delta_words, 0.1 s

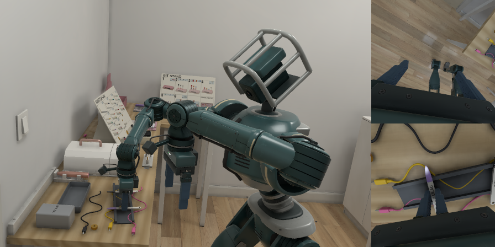R -166 687 1231, 0 100 -1, -20 1 98, 11. L 12 434 864, 0 100 0, -32 0 95, 110. Base. Camera 712, 2 28 96, 100 -9 0

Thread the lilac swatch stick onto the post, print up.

R up 6 away 1 close 11 B500500500
